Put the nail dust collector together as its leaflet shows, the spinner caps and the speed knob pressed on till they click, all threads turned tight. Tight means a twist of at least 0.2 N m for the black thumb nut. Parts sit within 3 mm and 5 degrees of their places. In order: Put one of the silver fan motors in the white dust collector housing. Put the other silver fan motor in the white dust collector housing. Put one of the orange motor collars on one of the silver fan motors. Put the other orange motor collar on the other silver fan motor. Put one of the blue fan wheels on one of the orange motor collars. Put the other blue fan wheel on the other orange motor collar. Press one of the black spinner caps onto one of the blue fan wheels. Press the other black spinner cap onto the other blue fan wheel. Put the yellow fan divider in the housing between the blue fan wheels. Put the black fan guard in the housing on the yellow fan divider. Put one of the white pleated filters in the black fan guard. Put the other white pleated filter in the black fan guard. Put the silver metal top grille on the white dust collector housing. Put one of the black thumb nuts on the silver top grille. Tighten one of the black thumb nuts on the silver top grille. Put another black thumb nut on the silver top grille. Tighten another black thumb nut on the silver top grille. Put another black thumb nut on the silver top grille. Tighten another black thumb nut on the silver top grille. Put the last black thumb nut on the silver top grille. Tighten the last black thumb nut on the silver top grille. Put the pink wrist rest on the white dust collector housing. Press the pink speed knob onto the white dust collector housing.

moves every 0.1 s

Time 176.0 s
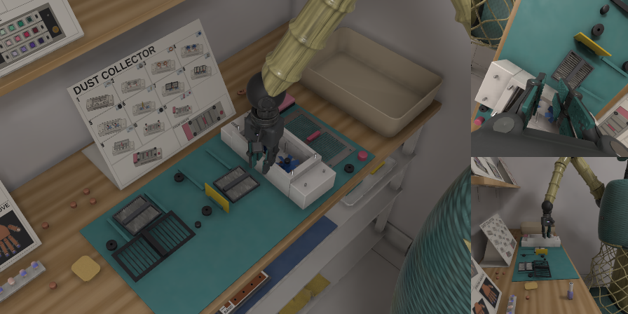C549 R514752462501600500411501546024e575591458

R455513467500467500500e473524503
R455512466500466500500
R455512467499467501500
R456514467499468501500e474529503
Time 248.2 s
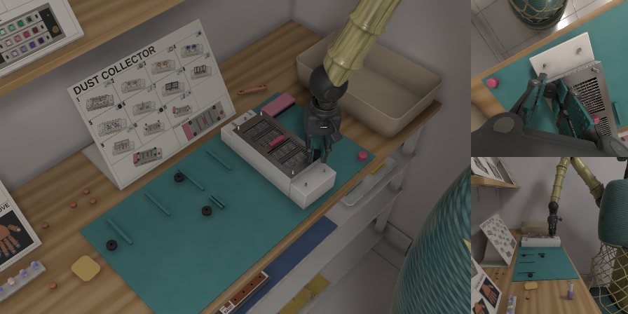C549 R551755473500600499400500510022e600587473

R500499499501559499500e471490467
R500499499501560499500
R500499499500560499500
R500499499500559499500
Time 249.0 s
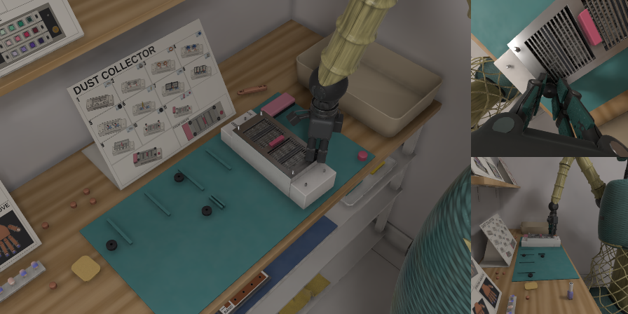C549 R551755473500600499532501595022e580583451

R500499499500550499500
R500499499500527500504
hold
hold
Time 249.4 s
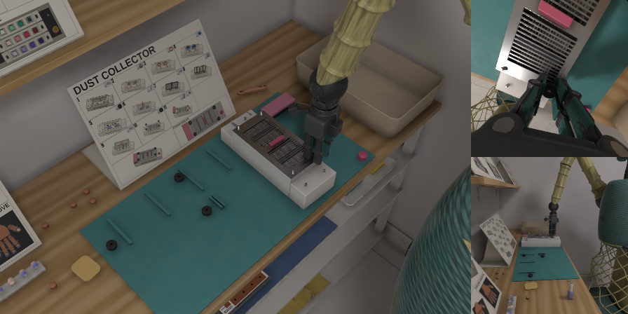C549 R551755473500600499563500578022e577583446

hold
hold
R500499499500475500510
R500499499500450500500e514499517
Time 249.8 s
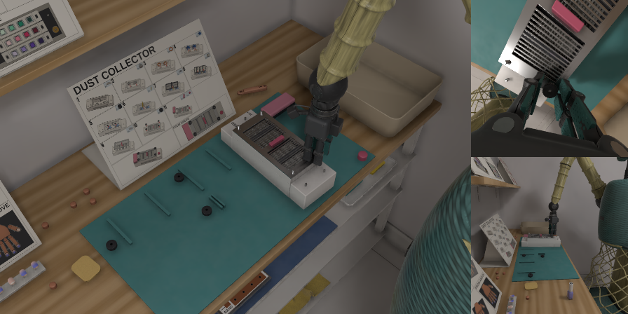C549 R551755473500600499542500591032e578583447

R500500500500440500500
R500500501500440500500e517501522
R499500500500440500500
R500500499500440500500e520503523
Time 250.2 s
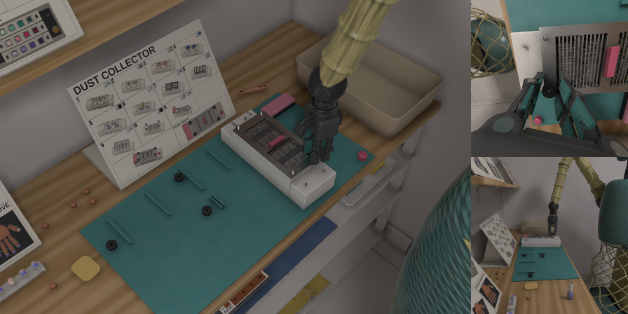C549 R551755473501600499454501589032e585583456

R500500499500441500500
R500500500500441500500e523505527
R500500500500441500500
R500500500500441500500
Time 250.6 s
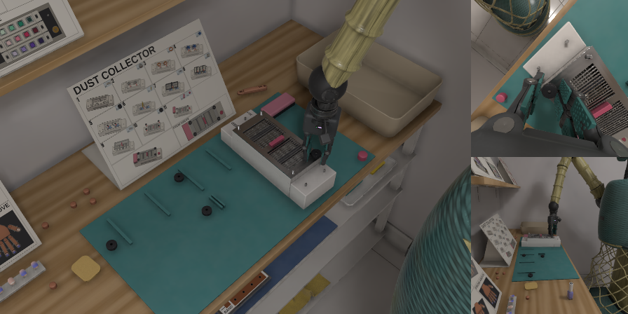C549 R551755473501600500402501519032e595585467

R500500500500441500500e530512534
R500500500500441500500
R500500500500441500500
R500500500500441500500e533521537
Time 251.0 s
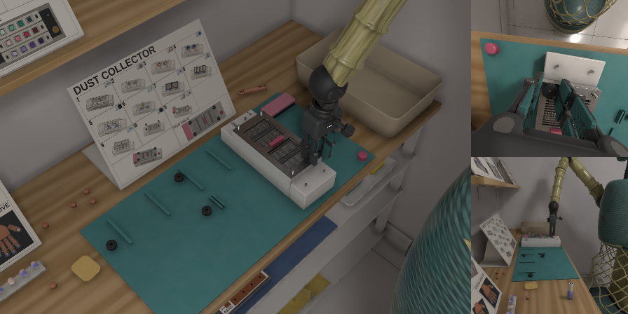C549 R551755473501600500424500435032e607591482

R499500499500442500500
R500500500500443500500e529523531
R500500500500444500500
R500500500500446500500e522521523
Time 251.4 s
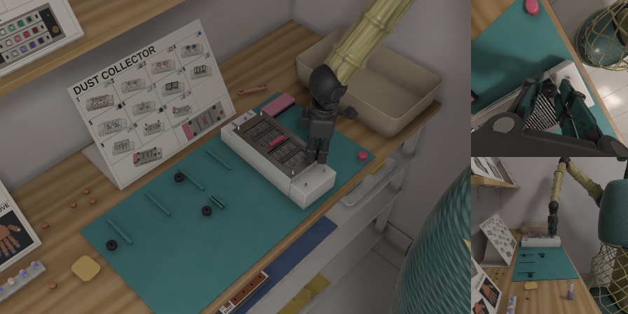C549 R551755473500600500499500400032e620601496

R500500499500446500500
R500500500500446500500e518519518
R500500500500447500500
R500500500500448500500e514517514
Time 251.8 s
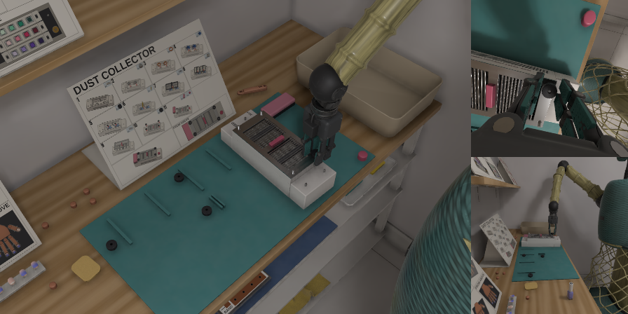C549 R551755473500600500571500430032e627609503

R499500499500448500500
R500500499500448500500e511515511
R500500500500448500500
R500500500500448500500e510514510
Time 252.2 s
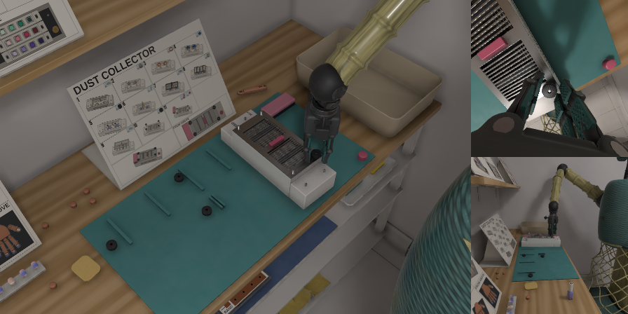C549 R551755473500600500600500500032e632615508

R500500499500448500500
R500500499500448500500e508512508
R500500500500448500500
R500500500500456500500e507511506
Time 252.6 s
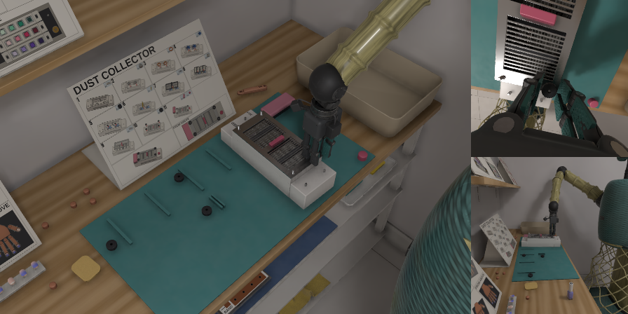C549 R551755473500600499572500570032e635620512

R499499500500476500500
hold
R500500499
hold
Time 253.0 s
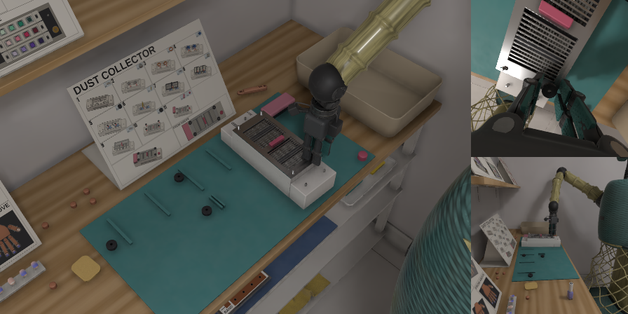C549 R551755473500600499562500578032e636622512

hold
R500500500500522500483
R500500500500543500500e494491495
R499499499500551500500
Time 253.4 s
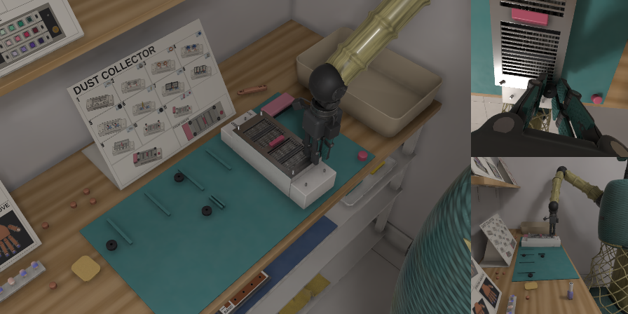C549 R551755473500600499588500547021e635620511

R499499499500552500500e493489493
R500499499500552500500
R500499499500552500500e492488491
R500499499500552500500e491488491
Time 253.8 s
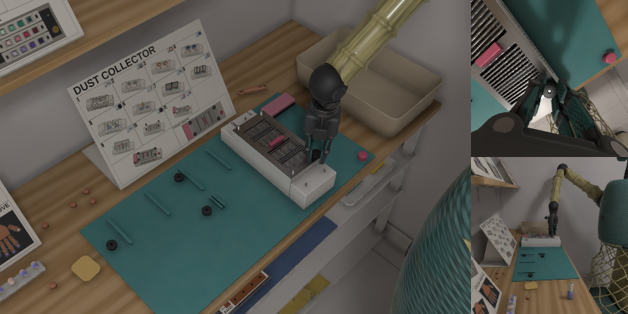C549 R551755473500600499596500471021e632615508

R500499499500552500500
R500499499500552499500e488485489
R499499499500553499500
R500499499500554500500e486484486
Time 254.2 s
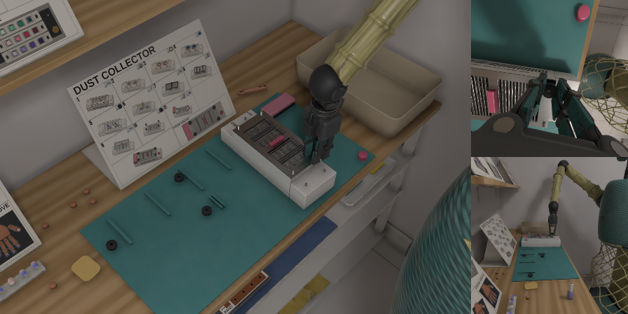C549 R551755473500600499547499412021e626608503

R500499499500554500500
R500499499500554500500e483482482
R500499499500555500500
R500499499500556499500e478479476
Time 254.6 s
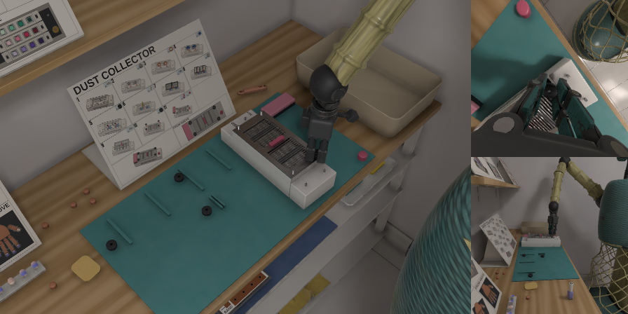C549 R551755473500600499467499406021e619600495

R499499499500557499500
R500499499500558500500e472478470
R500499499500559500500
R500499499500559499500e469480465
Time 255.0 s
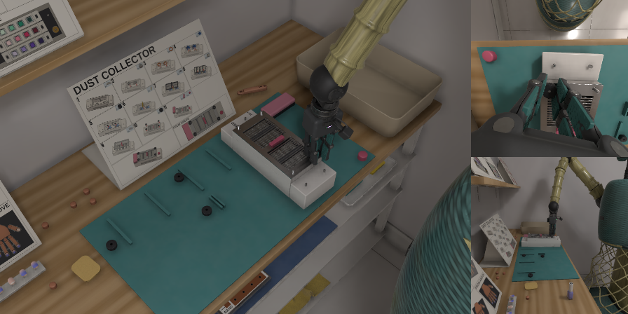C549 R551755473500600499406500465021e607591482

R500499499500559499500
R499499499500560499500e469486465
R499499499500560499500
R499499499501559499500e473491469
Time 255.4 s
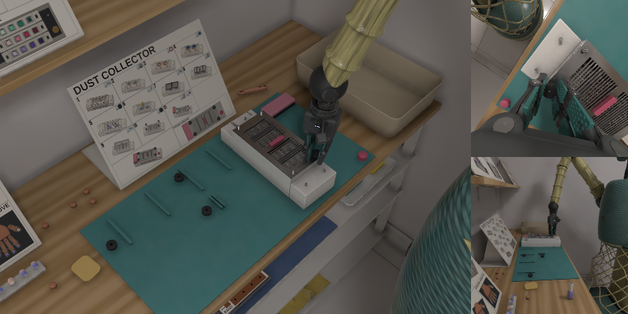C549 R551755473500600499414501552021e595585468

R500499499501559499500
R500499499500559500500
R500499499500559500500
R499499499500560499500e481497476
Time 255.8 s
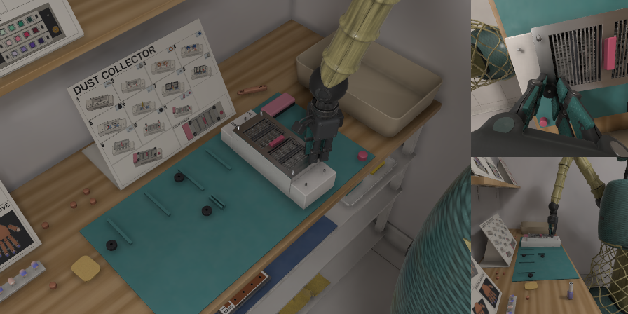C549 R551755473500600499487501599021e585583457

R499499499500560499500
R499499499500559500500
R499499499500550500500e485499482
R499499499501527499500
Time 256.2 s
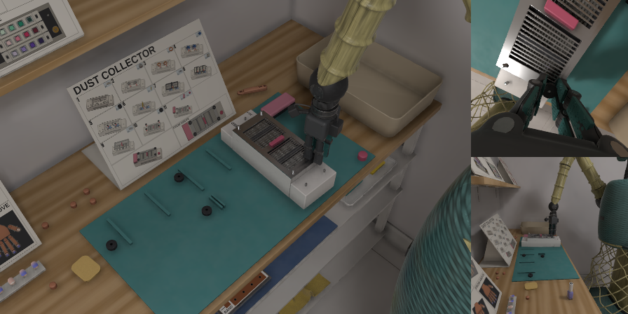C549 R551756473500600499561501579021e578583448

hold
R499499499500500500500
hold
hold
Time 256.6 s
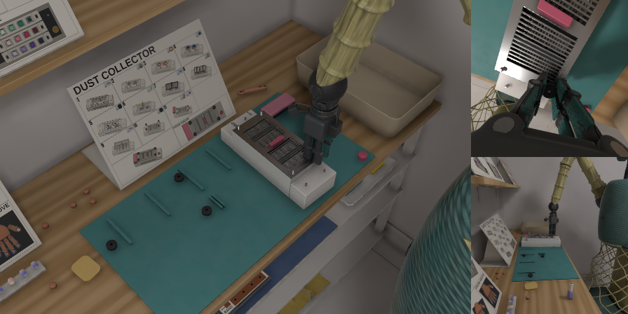C549 R551756473501600500563500578021e577583447

R499499499500474500510e511499512
R499499499500449500500
R500499500499439500500
R501500500499439500500
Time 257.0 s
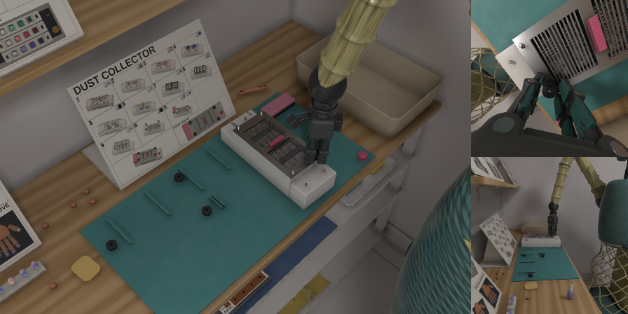C549 R551755473501600499497501600031e582583453

R500500499500440501500e520502524
R500500499500441501500
R500500500500441500500
R500500501500441500500e523506528
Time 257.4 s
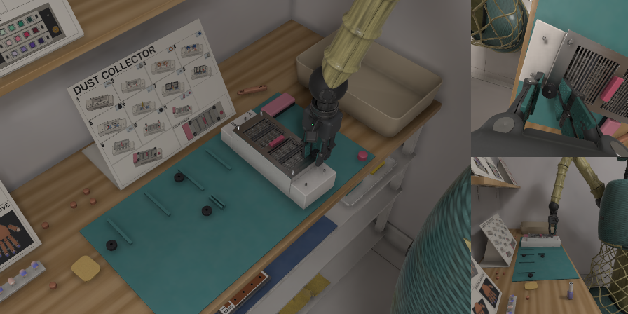C549 R551755473500600500420501560031e590584463

R500500500500441500500e528509532
R500500500500441500500
R500500500500440500500e530514534
R500499500500440500500e533517537
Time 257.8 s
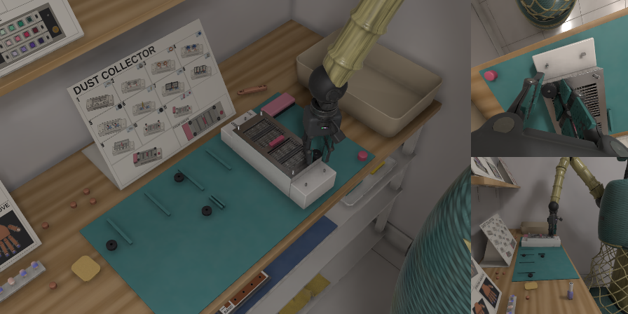C549 R551755473500600499403500475031e602588477

R500500500500441500500e533520537
R500500500500442500500e531522535
R500500499500442500500
R500500499500443500500e526522528
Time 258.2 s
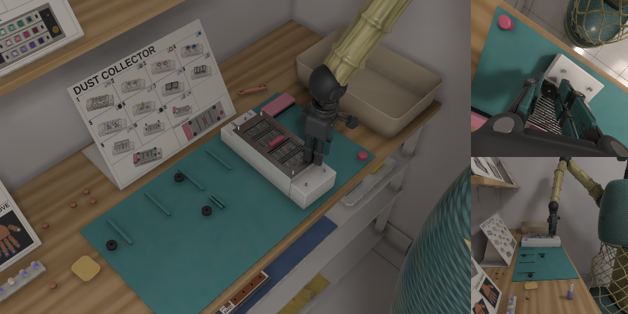C549 R551755473501600499458500409031e616597492

R500500500500445500500
R500500500500445500500e521521521
R499500499500446500500
R500500499500446500500e516519517
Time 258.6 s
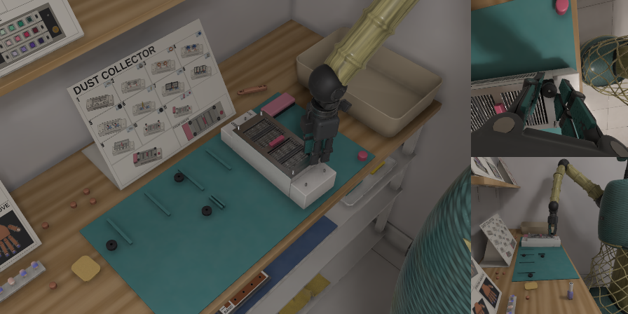C549 R551755473501600500538499408031e624606501

R500500500500446500500
R500500500500447500500e514516513
R500500500500448500500
R499500499500449500500e511514511
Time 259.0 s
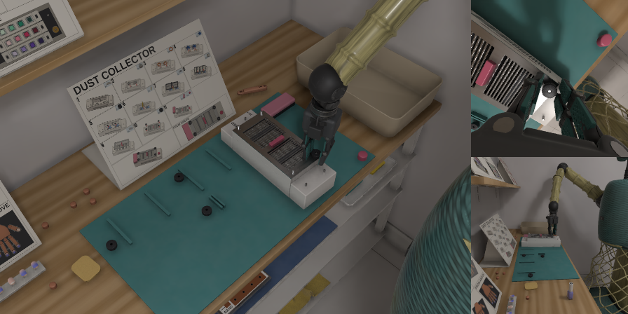C549 R551755473501600500593499462031e630613507

R500500499500448500500
R500500500500448500500e509513509
R500500500500448500500
R500500499500448500500e508512507
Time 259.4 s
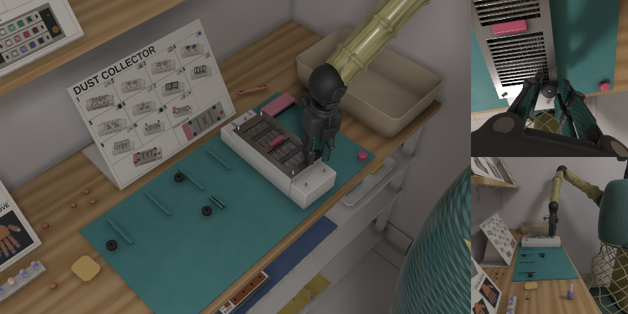C549 R551755473501600500592500539031e634618510

R500500499500448500500
R500500500500457500500e507510506
R499499500500477500500
R500500500500493500500
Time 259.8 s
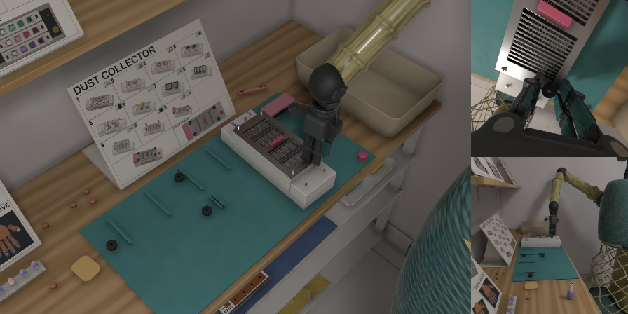C549 R551755473500600500562500578031e636622513

hold
R500500499
R500500499500508500484
R499500500500528500500
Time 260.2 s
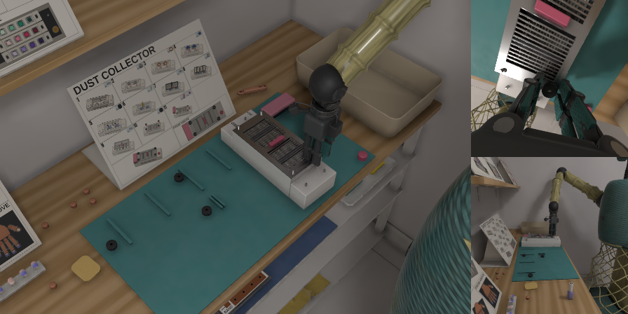C549 R551755473500600500570500572028e636622512

R499499500500544500500e495492495
R500499499500550500500
R500499499500551500500e494490494
R500499499500551500493
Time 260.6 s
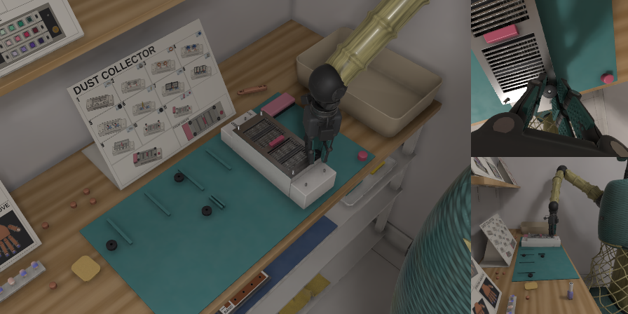C549 R551755473501600500600500505021e633618510

R500499499500551500504e492488492
R500499499500552500500
R500499499500553500500e490486490
R500499499500553500500
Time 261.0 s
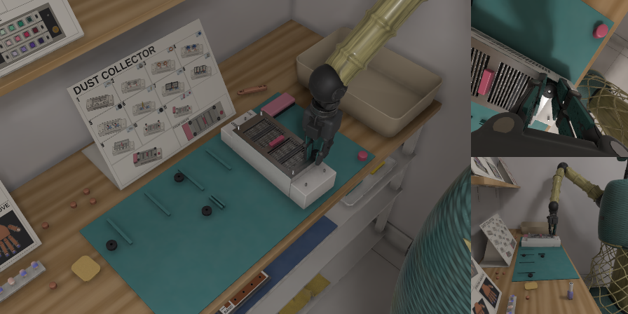C549 R551756473500600499575499433021e629612506

R500499499500553500500e488485488
R499499499500553500500
R499499499500554500500e486484485
R500499499500554500500
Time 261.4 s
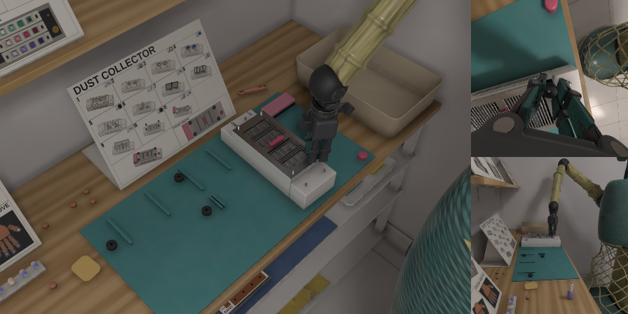C549 R551756473500600500504500400021e624605500

R500499499500555500500e482481481
R500499499500556499500
R499499499500556499500e476479475
R499499499500556500500
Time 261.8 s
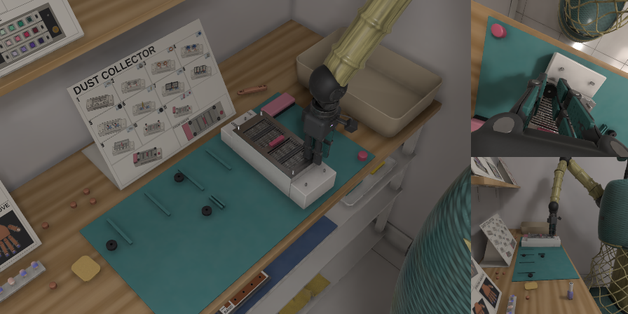C549 R551756473500600499428500430021e615597491

R500499499500556500500e472479469
R500499499500556499500
R500499499500556500500e471483467
R500499499500556500500
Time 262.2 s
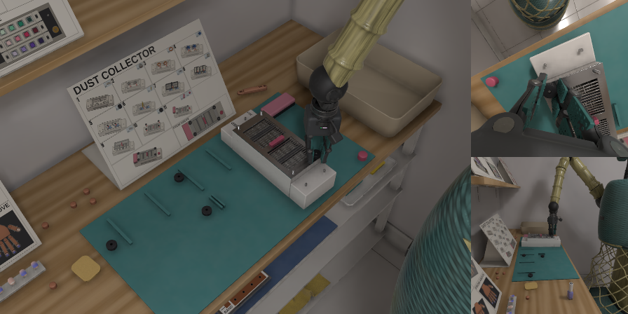C549 R551756473500600499400500507021e603589477

R499499499500556499500
R499499499500556499500e474490470
R500499499500556500500
R500499499500557500500e479494474
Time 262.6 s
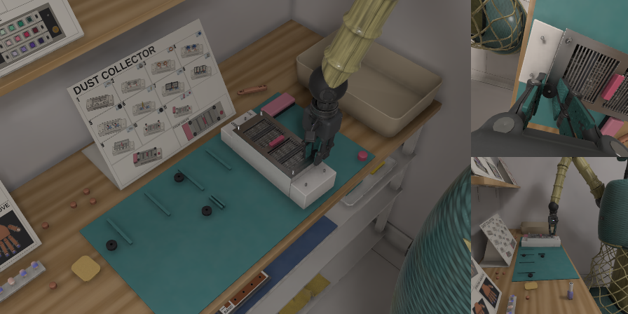C549 R551756473500600499438501578023e591584464

R500499499500557500490
R500499499500556499500e481497477
R499499499500556500500
R499500499500546500500e487499484
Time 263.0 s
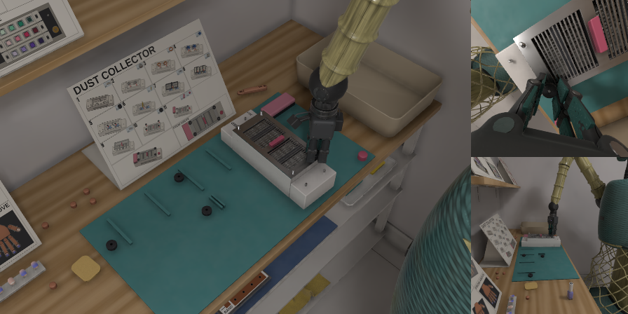C549 R551755473500600499516501599023e583583455

R500500499500524500500
hold
R500500499500500500500
hold
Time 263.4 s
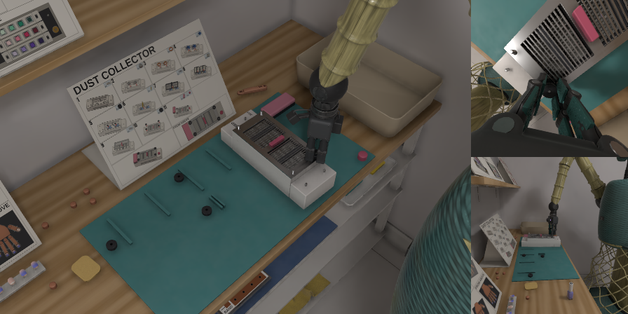C549 R551755473500600499528500596021e582583452

R499499499500508500504
R499499499500524500500
R499499499500535500500
R499499499500525500500
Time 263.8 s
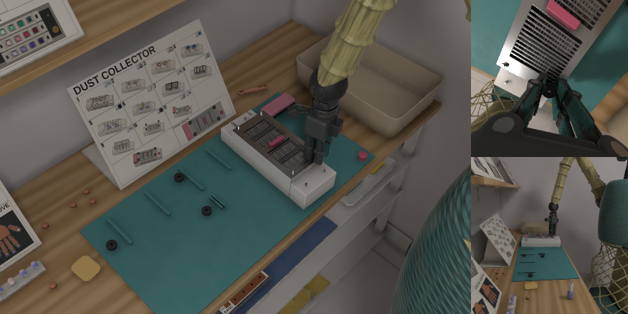C549 R551755473500600500559500581022e579583449

R499500499500510500500
hold
hold
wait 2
R500500499500500500511
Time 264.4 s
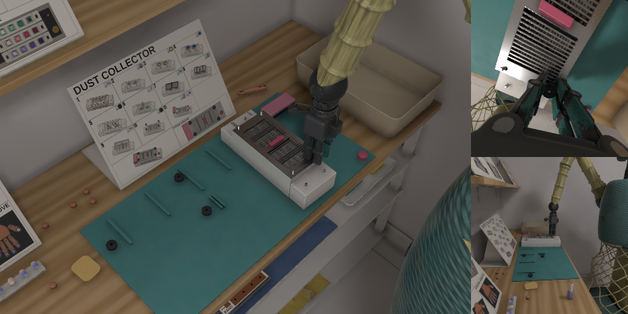C549 R551755474500600500562500578022e578583448

Re496500496
hold
hold
hold
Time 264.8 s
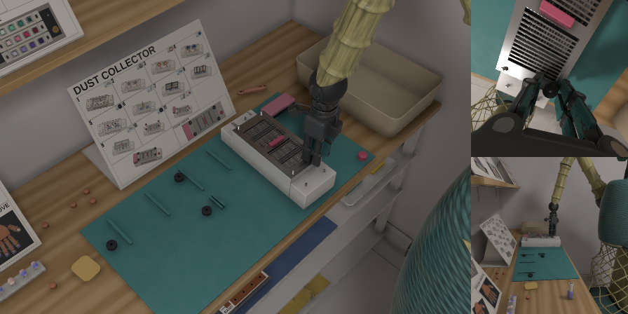C549 R551755473500600500562500578033e577583447

R500499500
R500493499e500495491
R500482499500499500500e504489481
R496477498500495500500e505486475
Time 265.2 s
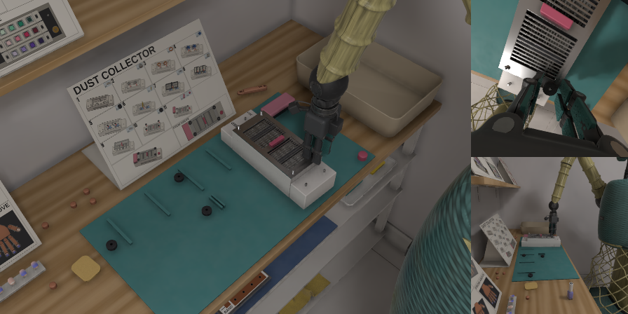C549 R551752473500600500562500579033e578580443

R490480495500488500500e500490474
R480488492500479500500e492496476
R470497487500470499500e488502486
R464503484500463499500e489506497
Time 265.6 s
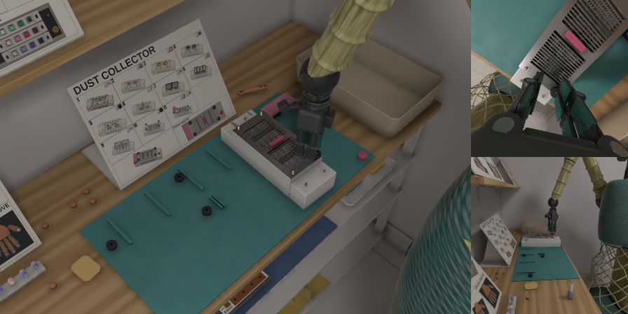C549 R543746470501600500536500593033e575578433

R463506485500459500500
R465508485499457501500e493510514
R467508485499457501500e494510518
R468508487500458501500e494511517
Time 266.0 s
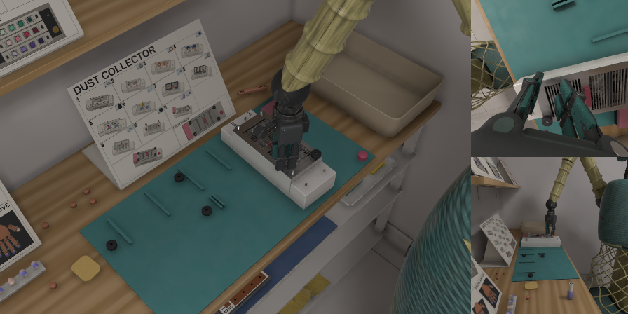C549 R527750463501600499473501596033e571582437

R469508487500458500500e493512516
R469507486500458500500e493513516
R469507487500457501500
R470508487500457501500
